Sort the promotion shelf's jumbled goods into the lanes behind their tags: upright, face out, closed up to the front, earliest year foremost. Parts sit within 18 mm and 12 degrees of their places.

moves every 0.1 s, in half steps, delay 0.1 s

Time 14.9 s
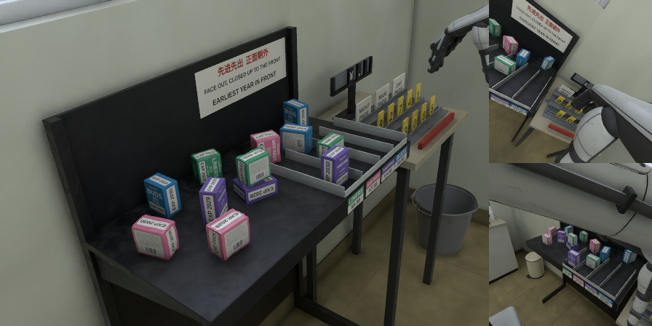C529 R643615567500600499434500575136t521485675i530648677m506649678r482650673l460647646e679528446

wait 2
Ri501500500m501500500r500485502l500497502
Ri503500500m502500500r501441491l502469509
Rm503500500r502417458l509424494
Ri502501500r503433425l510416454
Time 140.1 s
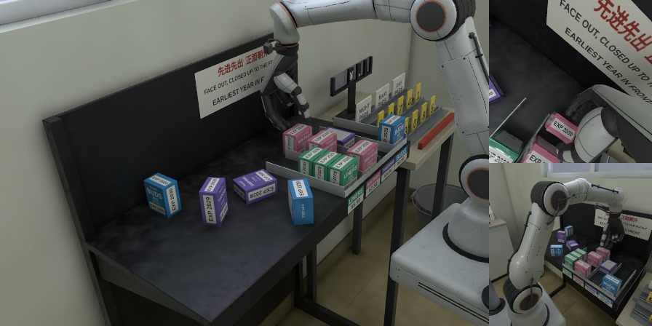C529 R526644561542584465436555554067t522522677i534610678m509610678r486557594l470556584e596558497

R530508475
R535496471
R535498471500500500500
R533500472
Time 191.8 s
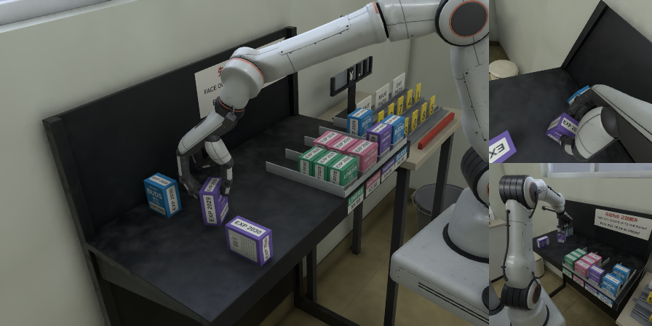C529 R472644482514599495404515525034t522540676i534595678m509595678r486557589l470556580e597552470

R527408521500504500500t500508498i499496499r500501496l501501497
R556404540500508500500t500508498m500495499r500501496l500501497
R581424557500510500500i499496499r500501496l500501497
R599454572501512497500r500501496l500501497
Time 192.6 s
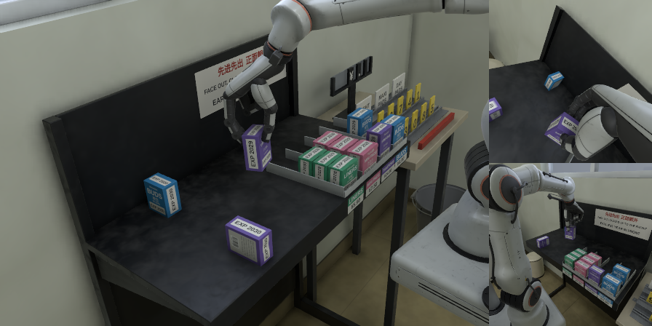C529 R504622506511599493409513540031t522542676i533595678m509594678r486559580l469559573e626547466

R611488584501514497500t500505499r499502499
R610488582500514496500
R611490584502516495500
R611490584502516495500
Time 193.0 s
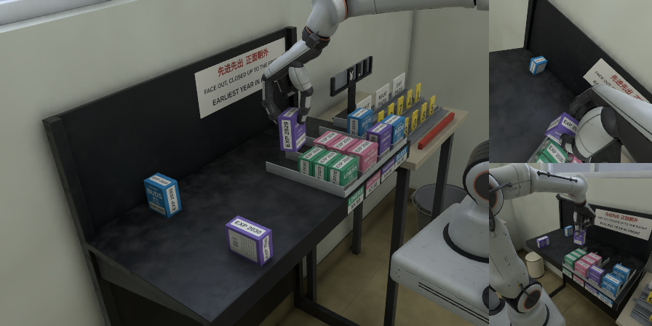C529 R527619524511599492414513549031t522542676i533595678m509594678r485561580l469559572e636548459

R610490582502514495500
R610490582501514497500t500504500m500497499
R610492582501514497500
R610494582502514495500
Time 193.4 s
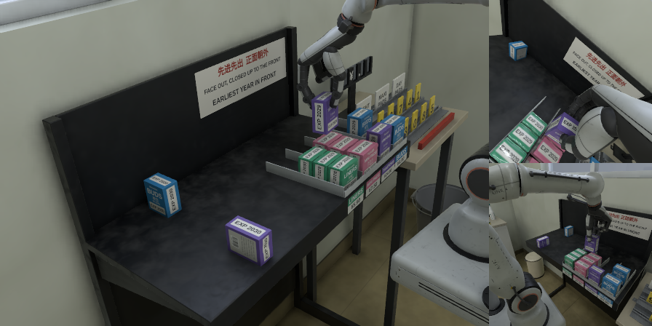C529 R550617541509599490420513558032t521541676i533594678m509594678r485561580l469559572e637549451

R599510573502514495500t500504499i500497500l500500501
R581534562500512496500t500503499r500499502l501499502
R554542541t500502500i500498500m500498500r500499504l501499503
R524524520t500501500r500498505l501498504
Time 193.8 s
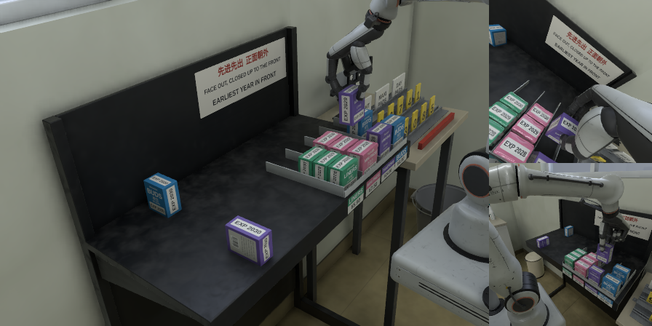C529 R567622554510599489425515564032t521540676i534594678m509594678r486560582l469558574e633549450

R506506504503502497500r500499505l501499504
Rr500499504l501499504
R502498499502500499500r500499504l501499504
Rt500501500r500499503
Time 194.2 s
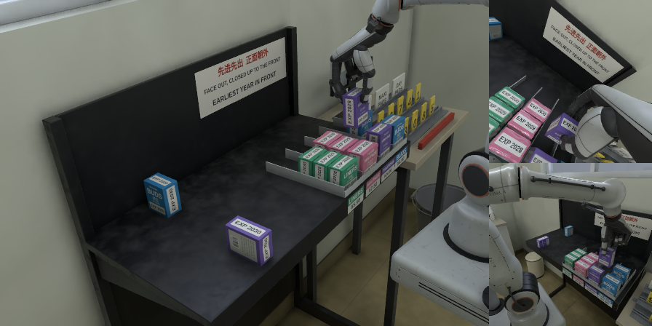C529 R568623555511599490425515565033t521540677i534594678m509594678r486558588l470556580e633549450

Rr500499502l501500502
R500500500r500500502
Rl500500501
R496516502501502502500l500500501
R492546502505504506500r500500501
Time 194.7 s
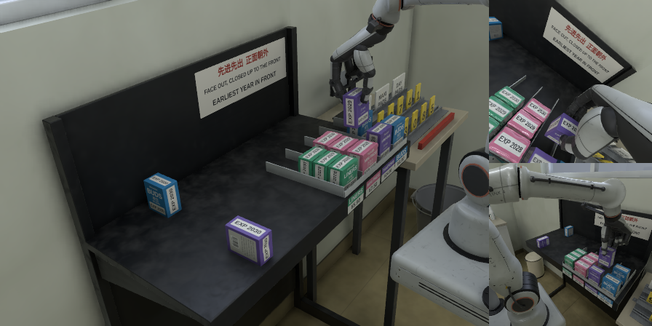C529 R567624555511599491426514565033t521539677i534593678m509594678r486558591l469556582e633549450

R490574502506504508500l501500501
R496586502503504507500
R500580500502502504500
R502558499
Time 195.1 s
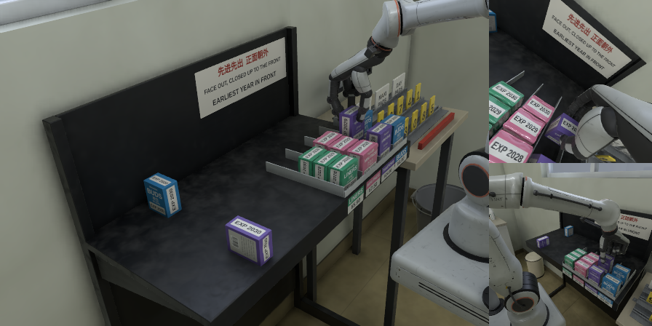C529 R566641555506600493427510567033t521539677i534593678m509593678r486558592l470556583e632549451

R502532499
R502514499
hold
hold
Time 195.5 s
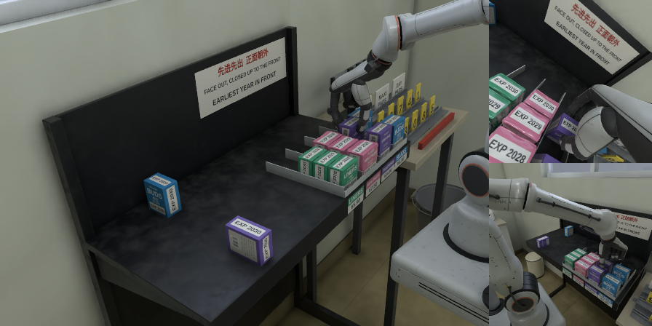C529 R566645555506600493427509567033t521539677i534593678m509593678r486558592l470556583e632549452

Rr500499501
R500500500t500498500i500503500m500502500l500500501
Rt500492500i500508500m500508500r500500501
Rt500489500i500511500m500511500r500500501l500499501
Rt500491500i500509500m500509500r500500501
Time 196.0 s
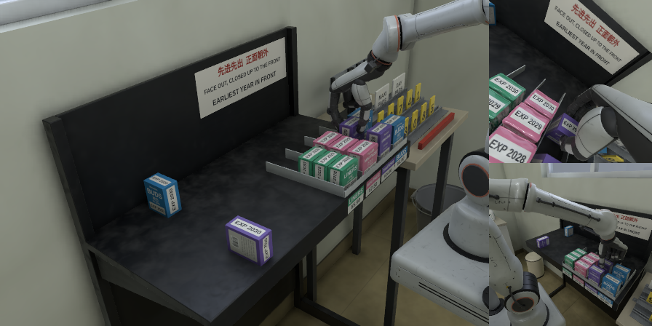C529 R566645555506600493427509567043t521534677i534599678m509599678r486557593l470556584e632549452

hold
hold
hold
R502492499
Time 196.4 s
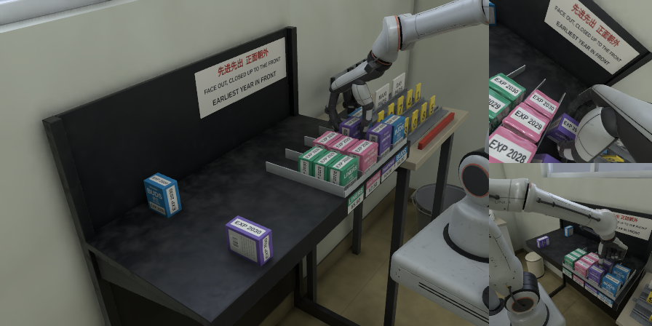C529 R566645555506600493427509567056t521528677i534606678m509605678r486557594l470555584e632549452

R502454495
R498416486502496499500
R481400463506486493500
R460408437510476489500
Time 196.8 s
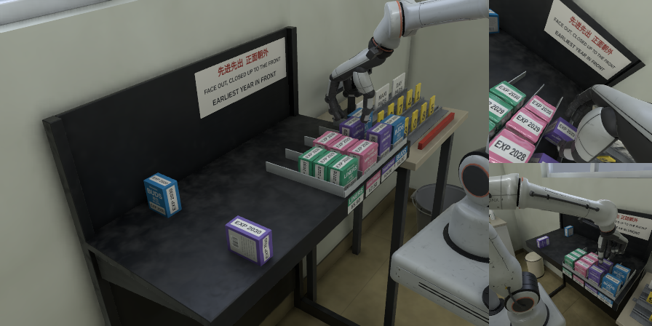C529 R565631552508600496424509564056t521528677i534606678m509605678r486557594l470555584e636550447

R444444416516466486500
R435482402518462485500
R434504398518460487500
R436508399519460489500
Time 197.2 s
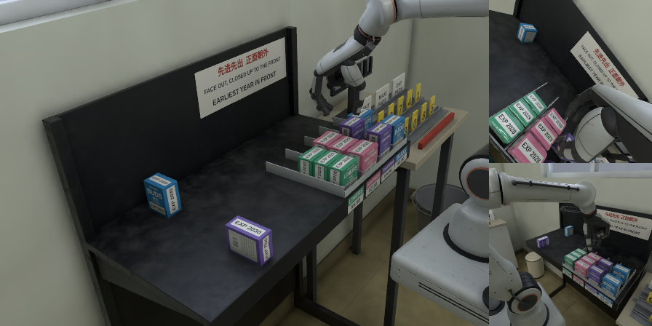C529 R552624533518598513411510544056t521528677i534606678m509605678r486557594l470555584e648553445

R436510399518460492500
R437510401519462494500
R438512398520462495500
R440510398521460497500
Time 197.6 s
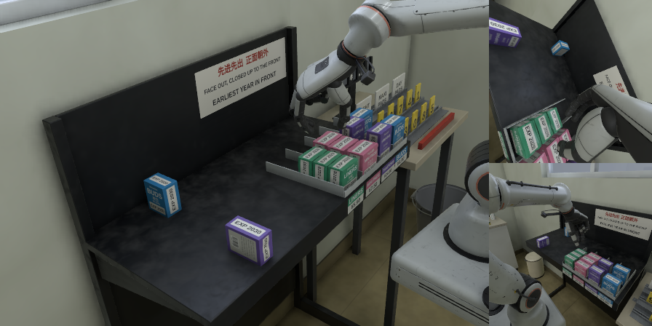C529 R539626513517592535402511519056t521528677i534606678m509605678r486557594l470555584e658554455

R440512398522460499500
R438514392522458501500
R436514389521456503500
R437514386524454504500
